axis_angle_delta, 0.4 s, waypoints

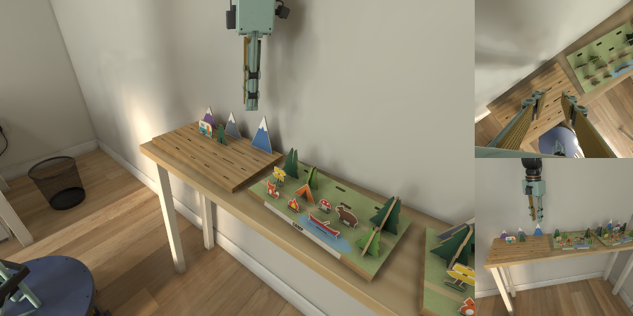R 743 405 965, 1 0 -100, 29 -96 1, 42. Camera 844 -232 1184, -18 82 -54, 98 21 0

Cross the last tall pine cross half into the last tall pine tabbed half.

position: -6.3 3.5 -1.6; rotation: 0.01 0.01 1.00 25.4
